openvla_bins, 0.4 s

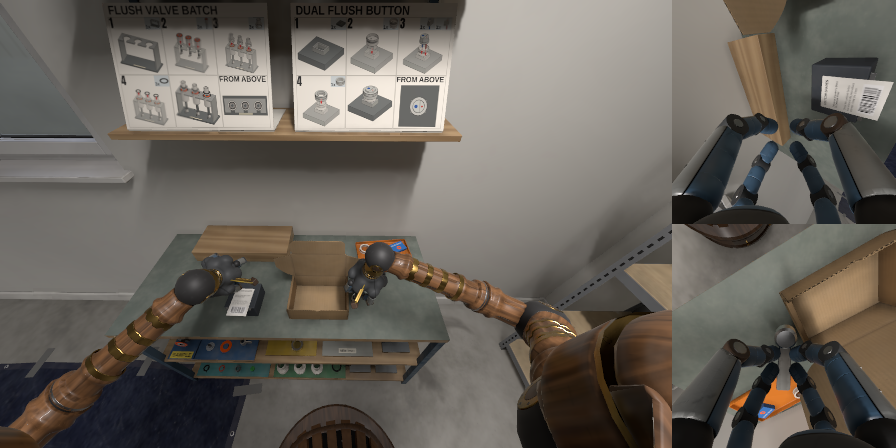R 95 246 852, -9 55 83, -28 -81 51, 22, tips 0 -20 177, 21 3 177, 3 21 177, -20 -3 177. L -381 167 808, -17 7 98, 58 81 5, 32, tips 0 26 179, 25 0 178, 0 -26 179, -26 0 179. Base. Camera 916, 0 -72 -69

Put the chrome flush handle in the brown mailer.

64 136 132 129 96 86 8 129 128 128 128 128 128 128 128 128 128 128 128 128 128 128 128 128 128 42 128 128 128 128 128 128 128 128 128 128 128 128 128 128 128
